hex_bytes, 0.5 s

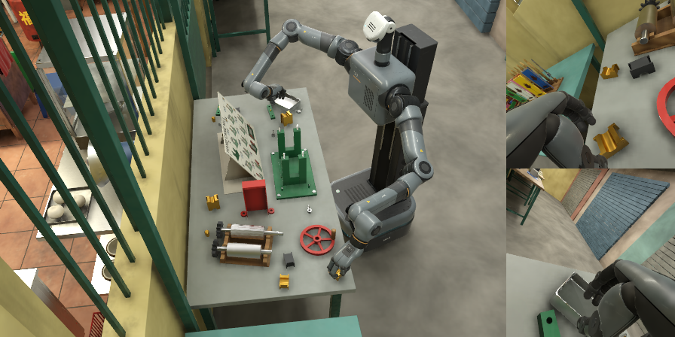R -13 1480 1879, 16 97 21, 57 -26 78, 26, tips 17 25 123, 25 68 125, 6 68 125, -14 68 121. L 192 1487 861, -1 100 0, 79 1 61, 48, tips 17 -14 123, 27 -79 124, 6 -79 124, -13 -40 67. Base. Camera 1547, -7 73 68, 100 9 0

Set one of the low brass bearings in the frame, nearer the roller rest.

7A386482E74E8276FFBA18008008008008008008008008008008008008008008008008008007E1800800800800800800800800800800800800800800800
